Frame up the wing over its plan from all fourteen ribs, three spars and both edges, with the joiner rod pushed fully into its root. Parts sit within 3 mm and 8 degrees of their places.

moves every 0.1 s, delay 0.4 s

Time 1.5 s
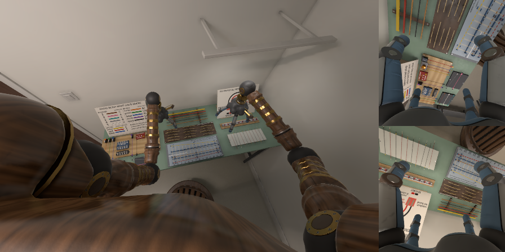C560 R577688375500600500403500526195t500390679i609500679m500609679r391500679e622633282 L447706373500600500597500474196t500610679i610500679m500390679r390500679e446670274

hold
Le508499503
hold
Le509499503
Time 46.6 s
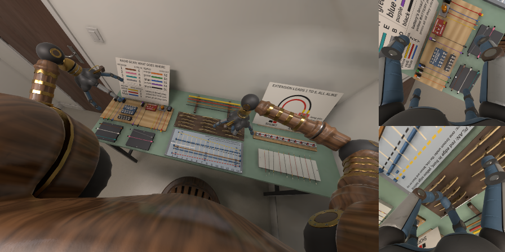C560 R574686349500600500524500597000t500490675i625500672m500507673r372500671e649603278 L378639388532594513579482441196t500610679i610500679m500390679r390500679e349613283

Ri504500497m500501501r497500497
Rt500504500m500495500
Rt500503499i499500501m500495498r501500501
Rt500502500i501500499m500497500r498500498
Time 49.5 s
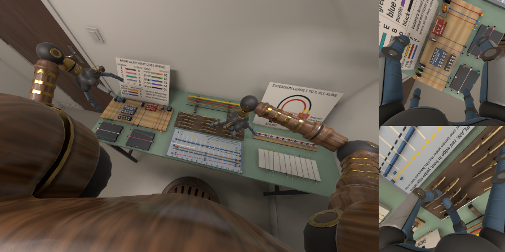C560 R573689349500600500524500597011t500485679i646500658m500515679r354500658e649605277 L378639388532594513579482441196t500610679i610500679m500390679r390500679e349613283

hold
hold
hold
Rt500505500m500495500
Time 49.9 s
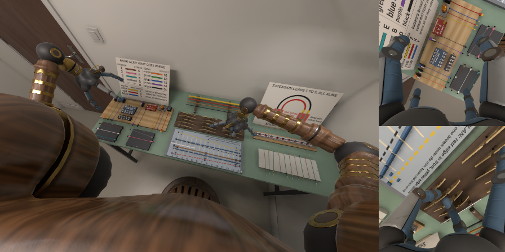C560 R573692349500600500524500597011t500485679i646500658m500515679r354500658e648606277 L378639388532594513578482441196t500610679i610500679m500390679r390500679e349613283

hold
Rt500505500m500495500
Rt500505500m500494500
Rt500502499m500498499
Rt500503498i497500503m500495497r503500503
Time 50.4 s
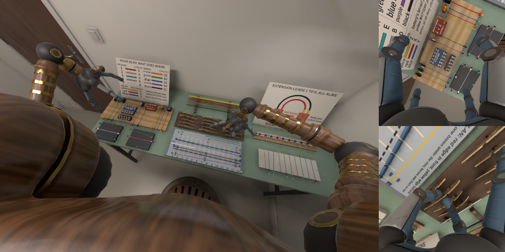C560 R573692349500600500524500597007t500487679i646500658m500514679r354500658e648606277 L378639388532594513578482441196t500610679i610500679m500390679r390500679e349613283

Ri494500505m500495496r507500506
Rt500504498i493500506m500493497
R500497499
R500494499i495500504r505500504
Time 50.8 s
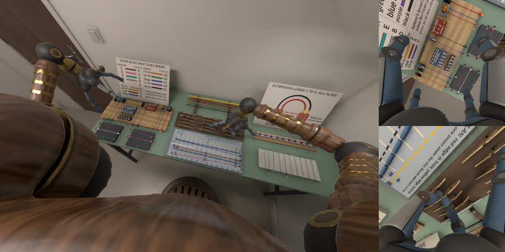C560 R573692349500600500524500597000t500490679i646500658m500510680r354500658e648606277 L378639388532594513578482441196t500610679i610500679m500390679r390500679e349613283

R501488499i496500503r505500504
R501482499e503490504
R497481498500499500500e502489506
R491486497500496500500i497500502
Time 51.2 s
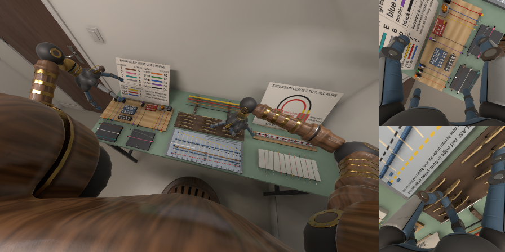C560 R573691349500600500524500597000t500491679i639500663m500509679r361500663e648606277 L378639388532594513578482441196t500610679i610500679m500390679r390500679e349613283

R481492494500491500500
R468496492500485500500
R454499489500478500500i498500501e481498529
R444500486500473500500e475497536
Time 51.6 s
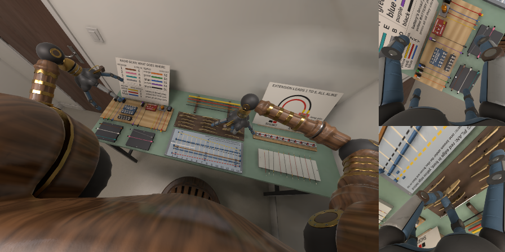C560 R572685349500600500523500597000t500490679i636500666m500509680r365500667e649603278 L378639388532594513578482441196t500610679i610500679m500390679r390500679e349613283

R438499485500471501500e468498540
R436499485500470501500e462499541
R437499485500470500500e458498541
R437499484500470500500e454498539
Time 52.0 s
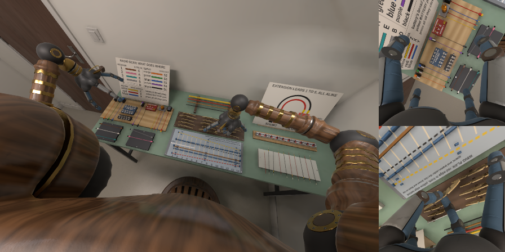C560 R556684345500600500496500600000t500490679i632500668m500509680r366500667e644602286 L378639388532594513579482441196t500610679i610500679m500390679r390500679e349613283

R436499484500470501500e450498537
R436499484500470501500e447497535
R437499484500470501500e444497532
R437499485500471501500e442498527
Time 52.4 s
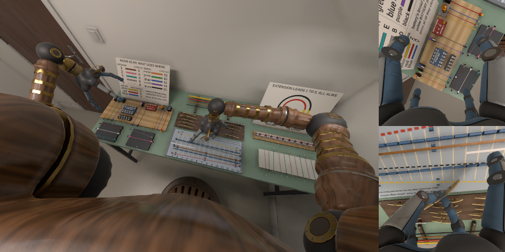C560 R528683339501600500452500588000t500490679i632500668m500509680r366500667e628601304 L378639388532594513579482441196t500610679i610500679m500390679r390500679e349613283

R441500486500473501500e444497522
R450501487500477501500e451495517
R463501490500483501500e464498510
R477500494501489501500e477500505
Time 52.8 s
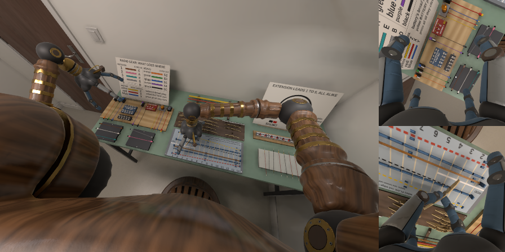C560 R499683333501600500417501556000t500490679i632500668m500509680r366500667e605599320 L378639388532594513579482441196t500610679i610500679m500390679r390500679e350613283

R489500496501494501500e490501502
Re496500501
R501499499500500501500
hold
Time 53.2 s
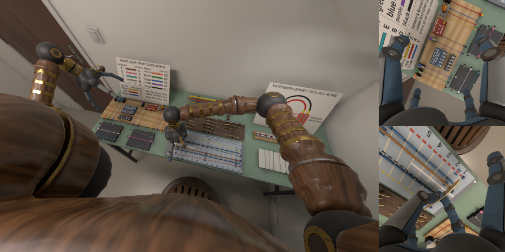C560 R480684328501600499404501528000t500490679i632500668m500509680r366500667e584598328 L378639388532594513579481441196t500610679i610500679m500390679r390500679e350613283

hold
R500506499501500501500
R500512499502500502500
R500512499
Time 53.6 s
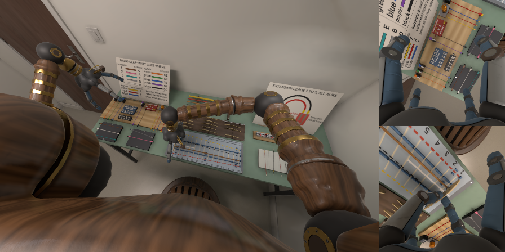C560 R477684328500600500403500524000t500490679i632500668m500509680r366500667e580597329 L378639388532594513578482441196t500610679i610500679m500390679r390500679e350613283

R501509499
R501507498
R500505498
R500503499
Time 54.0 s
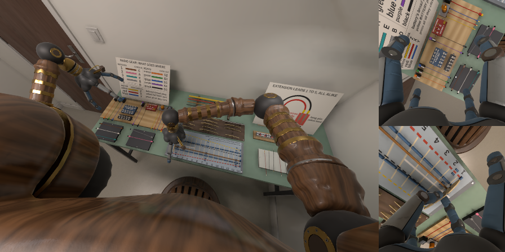C560 R477687328498600501403498524000t500490679i632500668m500509680r366500667e581599328 L378639388532594513578481441196t500610679i610500679m500390679r390500679e350613283

R501503499
R501502499
hold
hold
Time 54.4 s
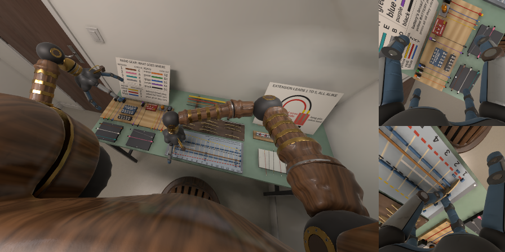C560 R477691328498600501403498524000t500490679i632500668m500509680r366500667e581601327 L378639388532594513578482441196t500610679i610500679m500390679r390500679e350613283

Rt500502499m500497498
Rt500501500m500499500
Rt500499500m500501500
Rt500498500m500502500
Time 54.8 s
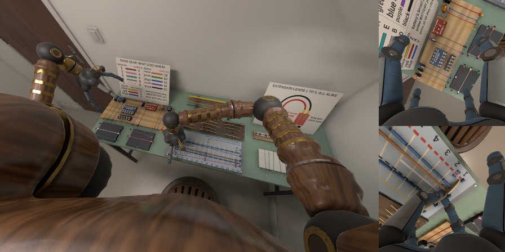C560 R477691328498600501403498524000t500491679i632500668m500509680r366500667e581602327 L378639388532594513579482441196t500610679i610500679m500390679r390500679e350613283

Rt500497499m500502499
Rt500497500m500503500
Rt500497500i502500499m500504500r499500499
Rt500499500i508500495m500503500r494500495
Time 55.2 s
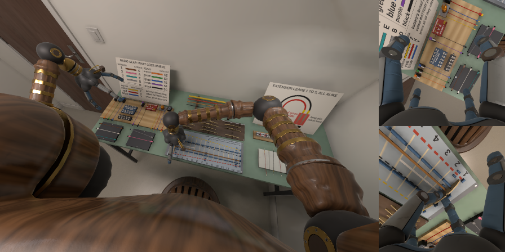C560 R477691328498600501403498524001t500490679i632500668m500510680r366500667e581602327 L378639388532594513578482441196t500610679i610500679m500390679r390500679e350613283

R501498499i510500492r491500493
R501495499i509500493r491500493
R500490499r494500495
R500486499i505500496r497500497
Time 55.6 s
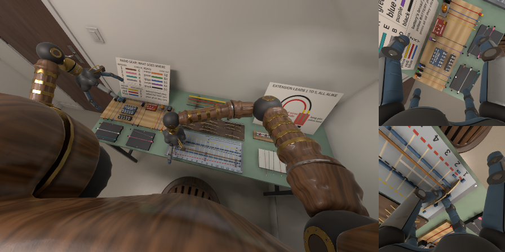C560 R477691328498600501403498524008t500486679i633500667m500513679r365500667e581602327 L378639388532594513579482441196t500610679i610500679m500390679r390500679e350613283

R502486502500502500500i504500496m500499500e499491504
R504489507500507500500r497500497
R507494517500515500500i503500497
R511497529500525500500i505500496
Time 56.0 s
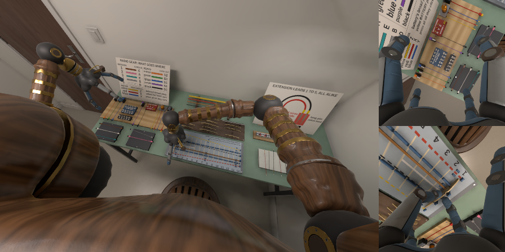C560 R477689328498600501403498524009t500486679i642500661m500514679r356500659e581601327 L378639388532594513578482441196t500610679i610500679m500390679r390500679e350613283

R514499539499533500500r495500496e507506496
R516500544499537500500e506506496
R516499546500538500500i501500499r497500497e504507496
R517499545500538500500e503507496
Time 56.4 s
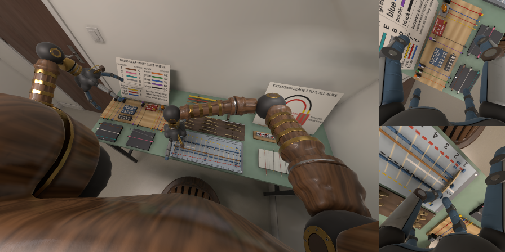C560 R479685334499600502408498540008t500486679i642500661m500514679r357500660e583599328 L378639388532594513579482441196t500610679i610500679m500390679r390500679e350613283

R517500545500539500500e499507497
R517500546500539500500e495505499
R516501544501537500500e493503501
R514502541501534500500e491502501
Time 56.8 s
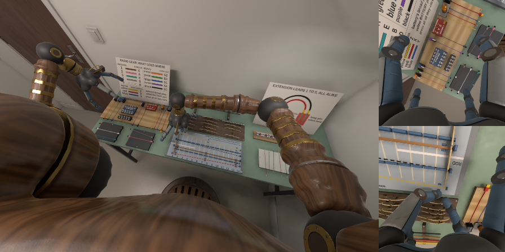C560 R486685353499600500445499583008t500486679i647500657m500513679r354500657e586602326 L378639388532594513579482441196t500610679i610500679m500390679r390500679e350613282

R512502533501527500500
R508501522501518500500
R504500510501510500500
R502499503
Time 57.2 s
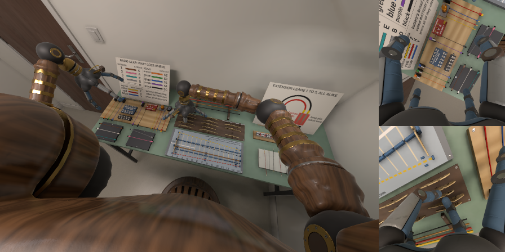C560 R493685373500600499500501600008t500486679i646500657m500513679r353500657e586604325 L378639388532594513579482441196t500610679i610500679m500390679r390500679e350613282

R501499500
hold
hold
R500505498
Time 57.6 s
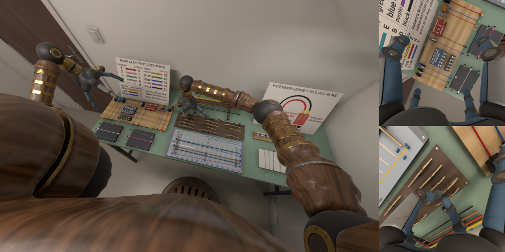C560 R496686382500600499525501597008t500486679i646500657m500513679r353500657e583605325 L378639388532594513579482441196t500610679i610500679m500390679r390500679e350613282

R500510498
R500511498r501500501
R501509499
R501506499
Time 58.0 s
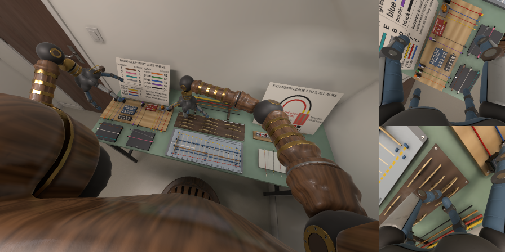C560 R496686382500600500524500597008t500486679i646500657m500513679r353500657e583605325 L378639388532594513579482441196t500610679i610500679m500390679r390500679e350613282

R501504499
hold
hold
hold
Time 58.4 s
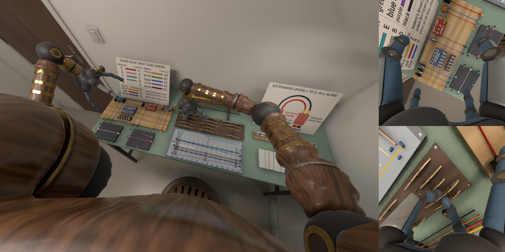C560 R496691382500600499524501597008t500486679i646500657m500513679r354500658e582607324 L378639388532594513579482441196t500610679i610500679m500390679r390500679e350613282

hold
Rt500503500m500497500
Rt500505500m500494500
Rt500505500
Rt500505500m500494499
Rt500502498i499500501m500496497
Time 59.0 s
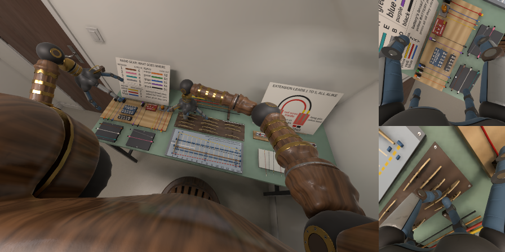C560 R496692382500600500524500597008t500486679i646500657m500513679r354500658e582608324 L378639388532594513578482441196t500610679i610500679m500390679r390500679e350613282

Rt500503498i495500504m500494496r505500505
Ri494500506r507500506
Rt500503498i493500506m500495497r508500506
Ri492500506r505500504
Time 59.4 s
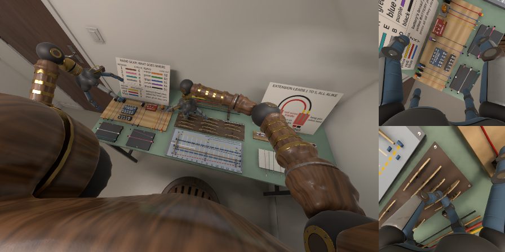C560 R496692382500600500524500597000t500490680i646500657m500510680r354500658e582608324 L378639388532594513578482441196t500610679i610500679m500390679r390500679e350613282

Rr505500504
Rr505500504
R500495498i496500503m500496498r504500503
R500490498r501500501e499493504
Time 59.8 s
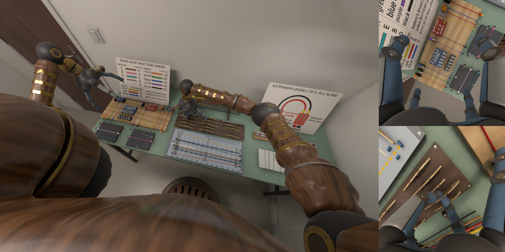C560 R496692382500600500524500597000t500490679i641500662m500509679r361500663e582608324 L378639388532594513578482441196t500610679i610500679m500390679r390500679e350613282

R501484499
R501481498500499500500
R500483492500495500500r497500498
R498488486500490500500
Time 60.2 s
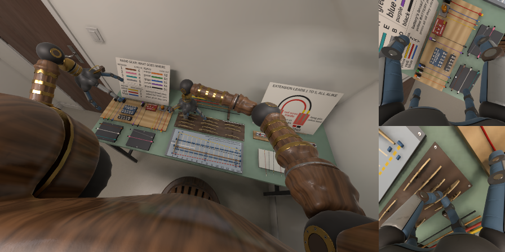C560 R496692382500600500524500597000t500490679i634500667m500509679r366500667e582608324 L378639388532594513579482441196t500610679i610500679m500390679r390500679e350613282

R495494474500480500500
R494497462500471500500e508496500
R493499455500465500500e509495500
R492499452500462500500e506496500
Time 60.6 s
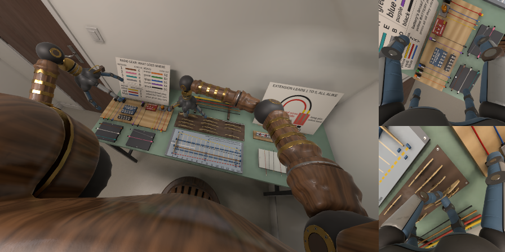C560 R496685381500600500521500598000t500490679i632500669m500509679r365500667e584604325 L378639388532594513578481441196t500610679i610500679m500390679r390500679e350613282

R492500450499461500500e503496501
R492500450499461499500e501495502
R491500450499462499500e498494503
R491500450499462500500e496493504
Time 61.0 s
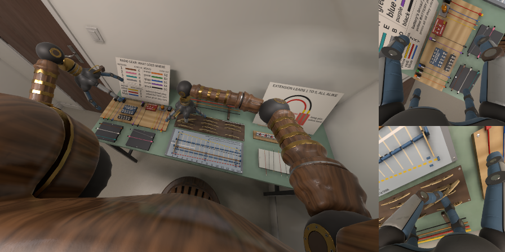C560 R493683367500600501481499598000t500490679i632500669m500509679r364500666e589603324 L378639388532594513578481441196t500610679i610500679m500390679r390500679e350613282

R492501453499464500500e494494504
R493502458499468500500e492495504
R495501469499476500500
R498501481499486500500
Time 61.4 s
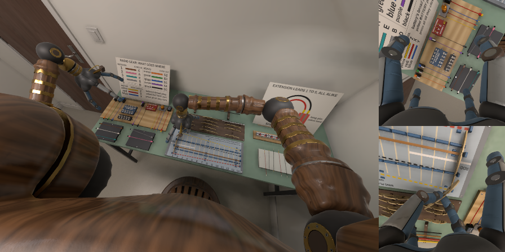C560 R489683345500600501429499570000t500490679i632500669m500509679r364500666e591601325 L378639388532594513578481441196t500610679i610500679m500390679r390500679e350613283

R499500491499494500500 L501499499
hold
hold
hold
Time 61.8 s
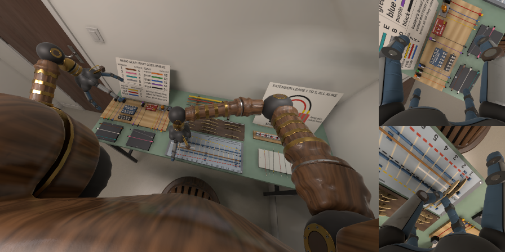C560 R486684328500600501404499530000t500490679i632500669m500509679r364500666e589598327 L378639388532594513578481441196t500610679i610500679m500390679r390500679e350613283

R501505499500500501500
R501510499501500501500
R501511499501500501500
R501509498
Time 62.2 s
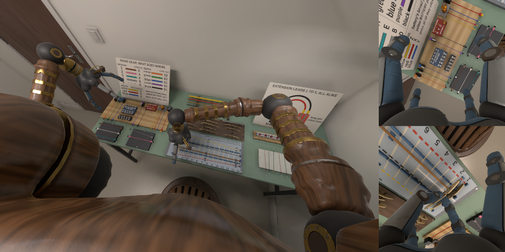C560 R485684326500600500403500524000t500490679i632500669m500509679r364500666e588598327 L378639388532594513578482441196t500610679i610500679m500390679r390500679e350613283

R501507499
R501505499
R501504499
R501503499
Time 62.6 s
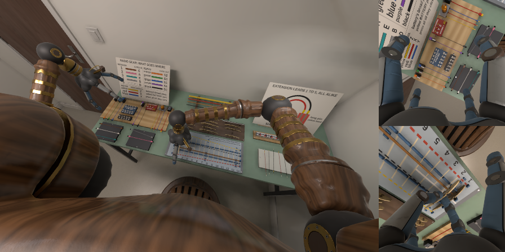C560 R485688326499600500403499524000t500490679i632500669m500509679r364500666e589600326 L378639388532594513579482441196t500610679i610500679m500390679r390500679e350613283

R500502499
hold
hold
hold
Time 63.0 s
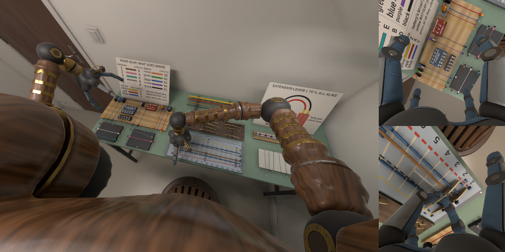C560 R485691326499600501403498524000t500490679i632500669m500509679r364500666e589602325 L378639388532594513578482441196t500610679i610500679m500390679r390500679e350613283

Rt500501499m500498499
Rt500499500m500499500r499500500
Rm500501500r499500500
Rt500498500m500502500
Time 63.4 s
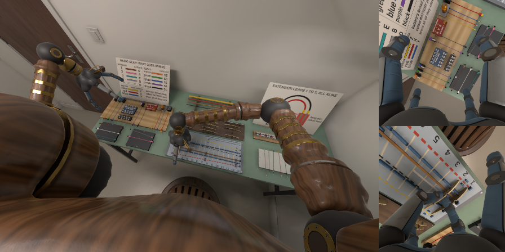C560 R485691326499600501403498524000t500490678i632500669m500509679r364500666e589602325 L378639388532594513579482441196t500610679i610500679m500390679r390500679e350613283

Rt500498500m500503500
Rt500497500m500503500r501500501
Rt500499500i504500497m500503500r498500498
Rt500499500i509500493r494500495
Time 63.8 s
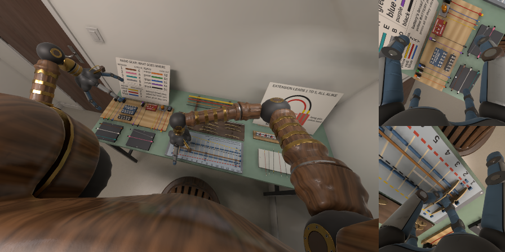C560 R485691326498600501403498524001t500489679i632500669m500510680r364500666e589602325 L378639388532594513578482441196t500610679i610500679m500390679r390500679e350613283

R501497498
R501495498m500502500
R501491499i504500497m500501500r498500498e499494503
R501487499i504500497r498500498e499491504
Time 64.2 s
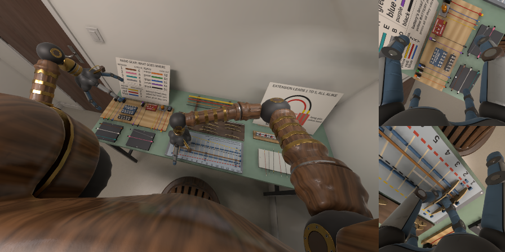C560 R485691326498600501403498524006t500487679i632500668m500512679r363500666e589602325 L378639388532594513579482441196t500610679i610500679m500390679r390500679e350613283

R503486501500503500500i504500497r497500497
R508490504500507500500i503500497
R517494508500515500500r498500498
R526497513500525500500
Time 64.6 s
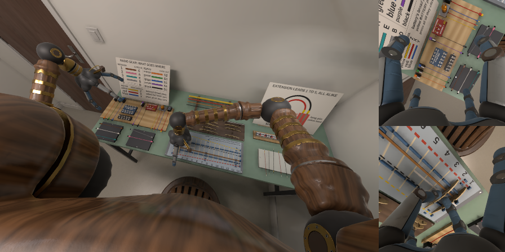C560 R485689326498600501403498524008t500486679i641500662m500514679r358500661e589601325 L378639388532594513578482441196t500610679i610500679m500390679r390500679e350613283

R534499517500532500500e530508486
R539500520500536500500i503500497e532509483
R541500522499538500500i503500497e531511481
R541500522499539500500i503500497e529511480
